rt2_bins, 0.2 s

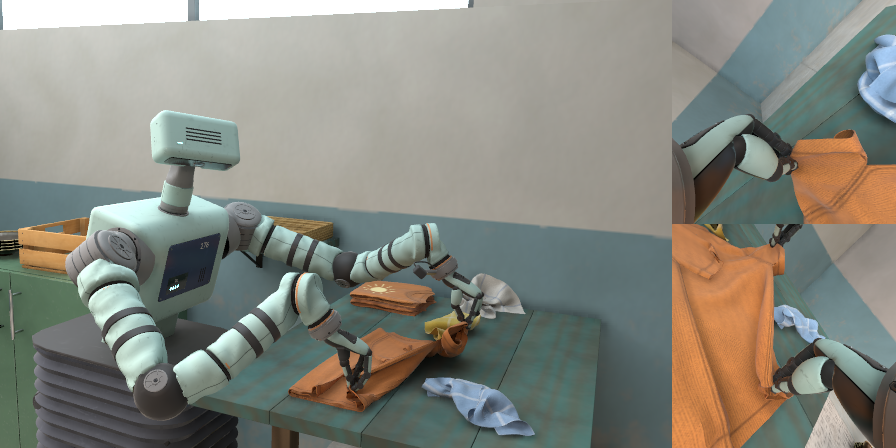R 575 -87 838, 2 1 -100, 92 39 2, 0, tips 11 35 105, 19 39 105, 3 42 107. L 723 199 895, 3 0 -100, -99 -14 -3, 0, tips 13 -33 104, 18 -42 106, 4 -30 101. Base. Camera 985 -1119 1324, -40 90 -16, 91 41 3

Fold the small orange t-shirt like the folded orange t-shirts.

0 129 126 128 129 125 133 255 128 128 128 128 128 128 128 128 128 117 128 136 129 123 122 255 128 128 128 128 128 128 128 128 128 128 128 128
